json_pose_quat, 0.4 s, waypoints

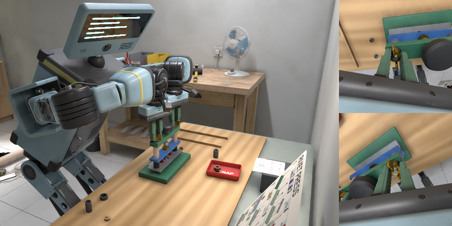R 440 -145 977, 0 0 -100, -48 -88 0, 18. L 464 4 977, 1 0 -100, -48 -88 0, 18. Base. Camera 773 -1002 1390, -29 90 -33, 95 31 -1
{"right": {"position": [0.440, -0.145, 0.977], "rotation": [0.000, -0.969, 0.245, -0.001], "gripper": 0.018}, "left": {"position": [0.464, 0.004, 0.977], "rotation": [0.001, 0.969, -0.246, 0.004], "gripper": 0.018}, "base": [0.000, 0.000, 0.000]}

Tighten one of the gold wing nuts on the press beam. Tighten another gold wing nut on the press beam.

{"right": {"position": [0.441, -0.144, 0.977], "rotation": [0.002, -0.911, 0.412, -0.003], "gripper": 0.000}, "left": {"rotation": [-0.002, 0.911, -0.411, 0.003], "gripper": 0.001}}
